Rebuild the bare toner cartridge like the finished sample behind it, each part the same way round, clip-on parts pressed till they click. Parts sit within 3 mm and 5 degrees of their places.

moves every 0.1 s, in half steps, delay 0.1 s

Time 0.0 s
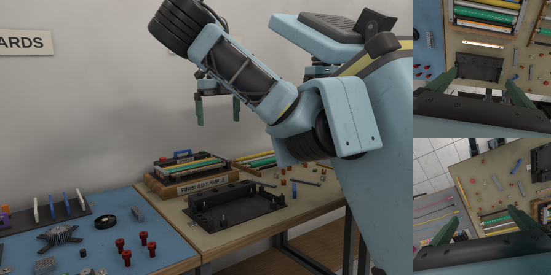C512 R597529511500600500410500457110e671490523 L506533469499600500590500544110e488475394

hold
R500496500e497508506 L500496500
R500484500e489518514 L500484500e505482497
R500470500e484516517 L500470500e509466496
R500458498502500500500e481506515 L500458500502500500500e509456496
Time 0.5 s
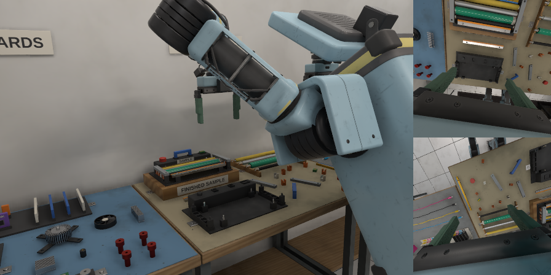C512 R597526511500600500410500457110e670492524 L506530469499600500590500544110e488473394

R502448498e482496511 L500448498e509452496
R500446500e485488505 L500446498e511450496
R500454500e487482502 L500454500e509454498
R500460500500500500500e492480500 L500458500e506456499
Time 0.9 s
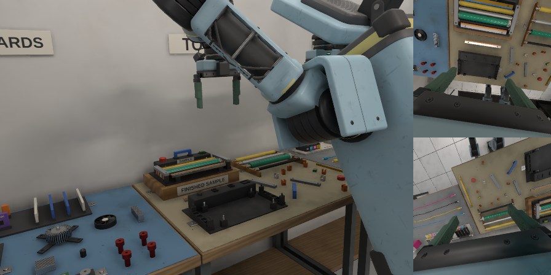C512 R597515511500600501410500457110e666491526 L506519469499600501590500544110e490463393

R500460500e494476499 L500460500e506454499
R500456500e493472497 L500458500e509452498
R500458500e493474497 L500458500e509454498
R500464500e495474495 L500462498e507456497
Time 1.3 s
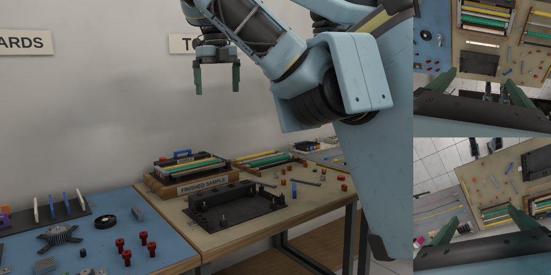C512 R597505511499600501410500457110e664486526 L506509469499600501590500544110e492453392

R500464500e499470494 L500462500e507456497
R500462500e501466492 L500464500e506456499
R500468500e504466491 L500468500e506456501
R500478502e506470489 L500478502e505456505
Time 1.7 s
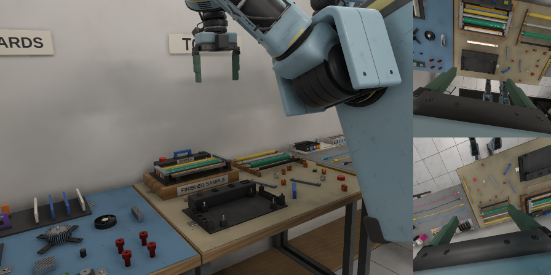C512 R597497511499600501410500457110e664479525 L506501469499600501590500544110e494443392

R497494504498500500500e505482493 L499494504498500500500
R497504504e502498498 L498506502
L498508500
L500494500
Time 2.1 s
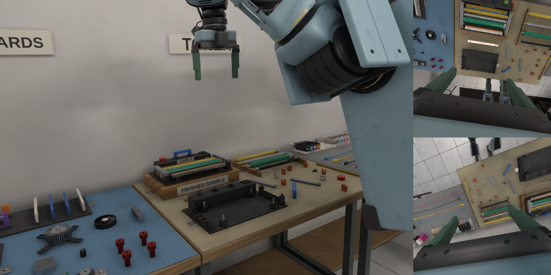C512 R596496512500600499410500457110e664475523 L506501469500600500590500544110e494437394

hold
hold
B499501501
B498505505
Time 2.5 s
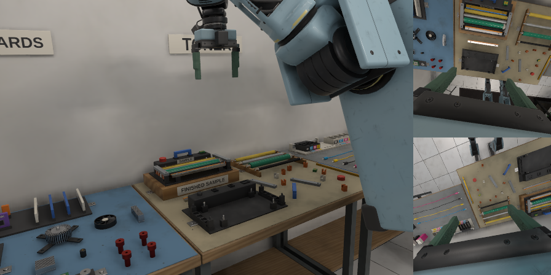C512 R597496511500600500410500457110e664475523 L506500469500600500590500544110e494437393

B497510510
B495516514
R496498497 B493520518
B491524522
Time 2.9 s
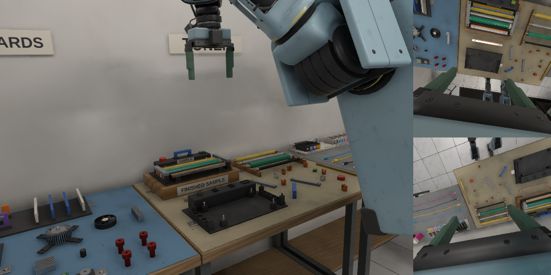C512 R589496507500600500411499454110e658475521 L500500462499600500588500547110e492437387

B489528526
B488531529
B488533530
B487534532
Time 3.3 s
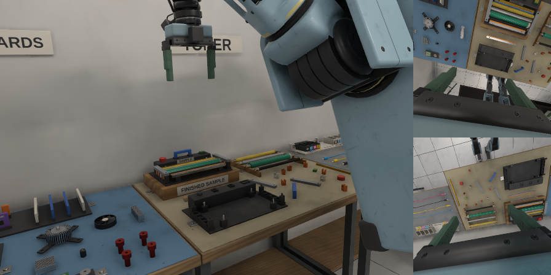C512 R572496494500600500415500447110e640475515 L487500442499600500584500554110e485437368

R500500500 B486535533
B486536533
B487535533
B487534532
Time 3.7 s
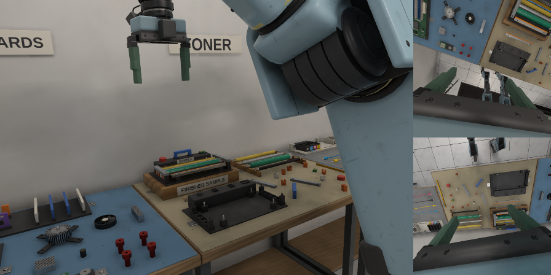C512 R552496477500600500421500439110e618475504 L472500416500600500578500562110e478437342

B488532530
B489530528
B490526525
B491523521
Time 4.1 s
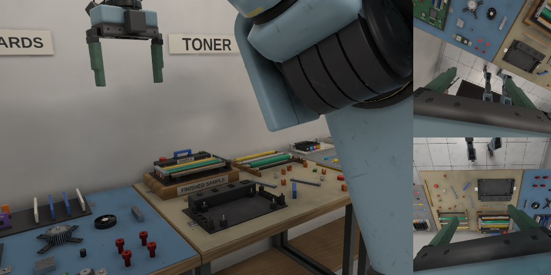C512 R535496459500600500427500432110e598475493 L462500392500600500572500569110e474437318

B493519517
B495514513
B497509509
hold
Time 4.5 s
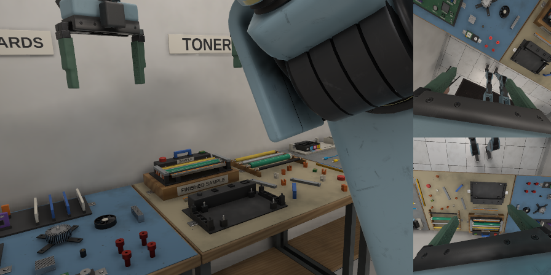C512 R527495449500600500430500428110e587475485 L457500378500600500569500573110e473437304

hold
hold
hold
hold
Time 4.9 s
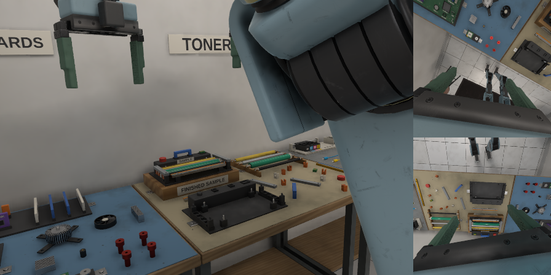C512 R527496450500600500431500428110e586475484 L457500378499600500569500573110e473437302

R507502507500502500460e519492506
R516508521500506500460e535482509
R529524538500518500460e560480515
R539546550500530500460e580478517
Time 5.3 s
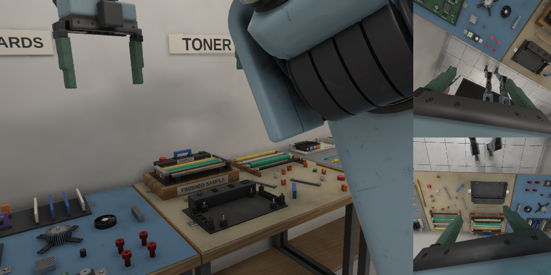C512 R529497452500600500428500431083e590473485 L457500378500600500569500573110e473437302

R545566562500546500460e592486518
R550576567500560502464e592514519
R549582564500568500500e578536519
R544580559500570500500e567536513
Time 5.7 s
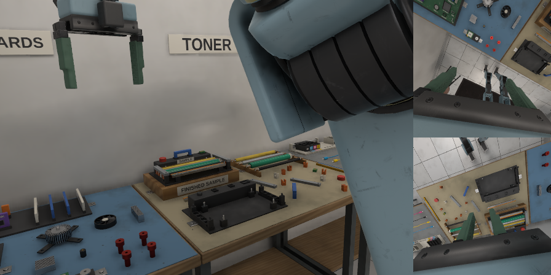C512 R540512466500600500407499463026e609472489 L457500378500600500569500573110e473437302

R537576552500570500500
R536578546500570500500
R533578541500568500500
R531576540500568500500
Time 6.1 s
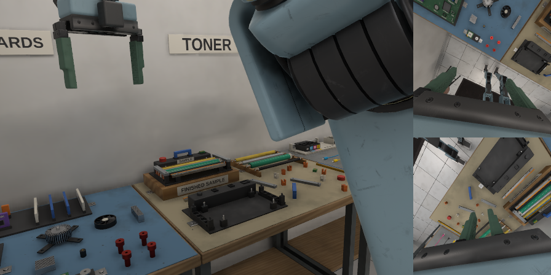C512 R548530477500600500401500516026e622481492 L457500378500600500569500573110e473437302

R529578538500570500500
R528582536500570500500
R526586533500570500500
R524592533500570500500
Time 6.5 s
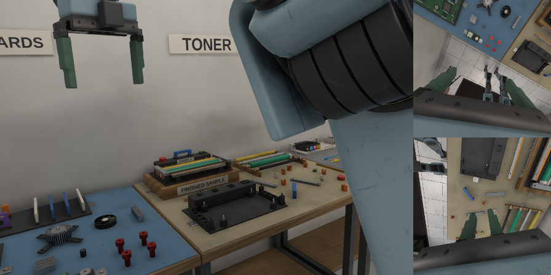C512 R555548485500600500423500564026e631489492 L457500378499600500569500573110e473437302

R521600530500568500500
R519608526500566500500
R515604519500558500500
R510594512500546500500
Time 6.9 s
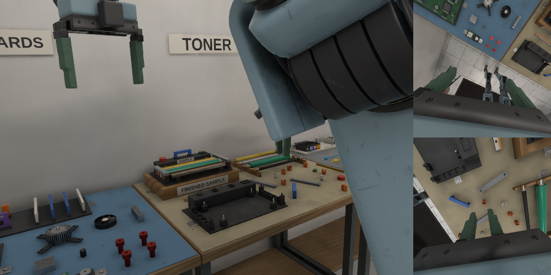C512 R560571491501600499464501593026e635497491 L457500378499600500569500573110e473437302

R505574507500528500500e492524500
R504556503502514500500e489514502
R500534502502506500500
R500518500
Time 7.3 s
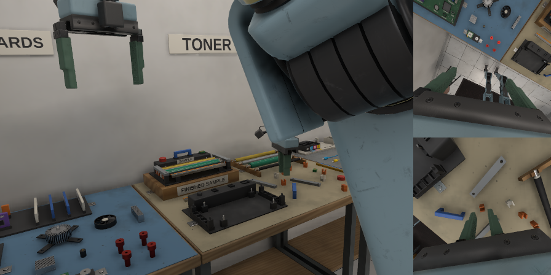C512 R561586492501600500483500599026e633503491 L457500378499600500569500573110e473437302

R500508500
hold
hold
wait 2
R500514498500502500500
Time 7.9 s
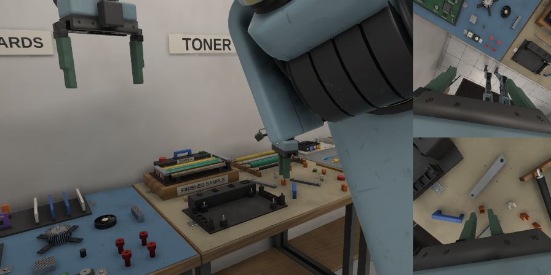C512 R561587492501600500483500599026e632504491 L457500378499600500569500573110e473437302

R500528498500504500500
R502528500500504500500
R500518502
R500510500
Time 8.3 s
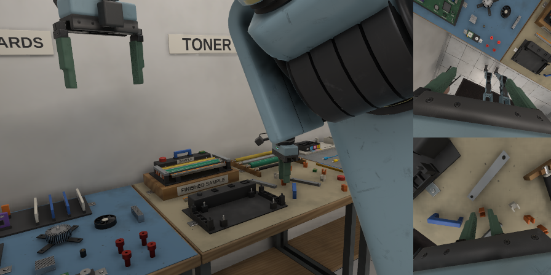C512 R561592492501600500485500599026e631506491 L457500378499600500569500573110e473437302

hold
hold
hold
R500500500500500500474
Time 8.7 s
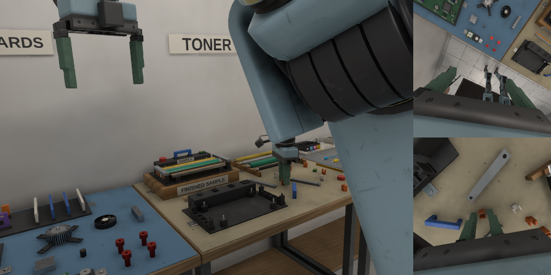C512 R561593492501600500485500599026e631506491 L457500378499600500569500573110e473437302

hold
hold
hold
R500492500
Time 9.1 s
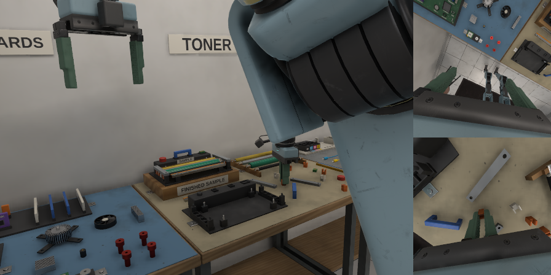C512 R561593492501600500485500599011e631506491 L457500378499600500569500573110e473437302

R500478500500502500500
R493466493500512500500
R482460478500528500500
R471462468500546500500
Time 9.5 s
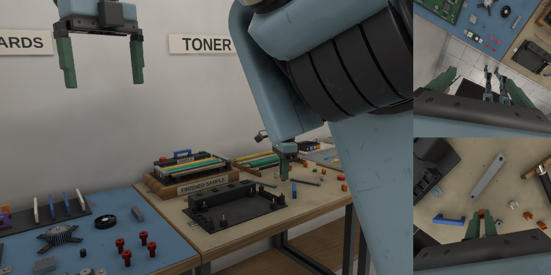C512 R560588491501600500492500600011e632505491 L457500378499600500569500573110e473437302

R465470461500558500500
R463478458500564500500e465496503
R463482458500566500500e461496503
R465486459500568500500e461502503
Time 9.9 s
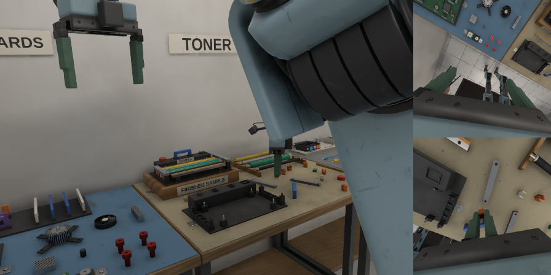C512 R552581483500600500536500593011e626504492 L457500378499600500569500573110e473437302

R465492457498568500500e459508502
R462492456500562500500e457508500
R460494456500556500500e454508497
R467506461500544500500e458510496
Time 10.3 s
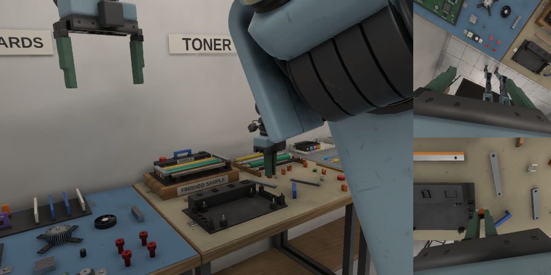C512 R544579473500600500575500566011e617505492 L457500378499600500569500573110e473437302

R479522472500526500500
R487526485500512500500
R495522495
R500512500500502500500
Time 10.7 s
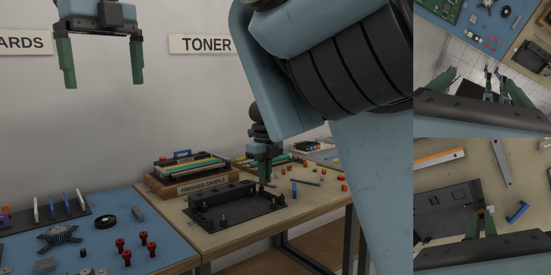C512 R540583468501600500586499551011e610508492 L457500378499600500569500573110e473437302

R500504500
hold
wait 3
R500502500
R500506502
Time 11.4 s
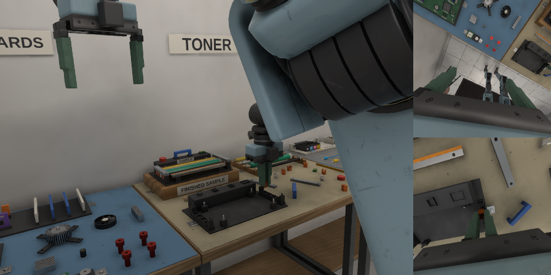C512 R540584468501600500586499551011e610509491 L457500378499600500569500573110e473437302

R500514500
R500522500
R500524500
R500518500
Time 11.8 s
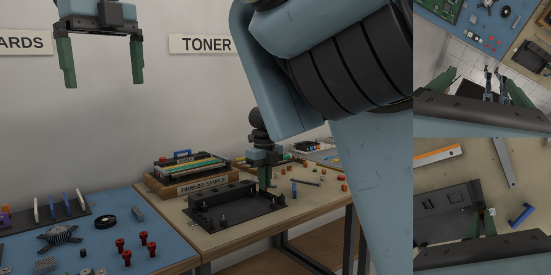C512 R540588468501600500586499551011e609510491 L457500378499600500569500573110e473437302

R500508500
R500504500
hold
hold
R500512500
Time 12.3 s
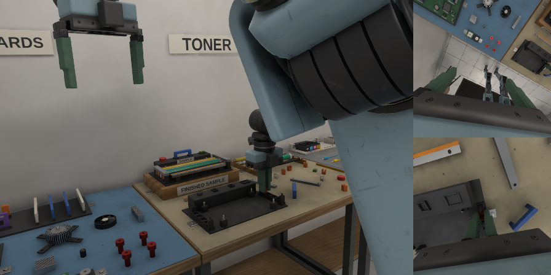C512 R540589468501600500586499551011e609511491 L457500378499600500569500573110e473437302

R500518500
R500520500
hold
R500512500
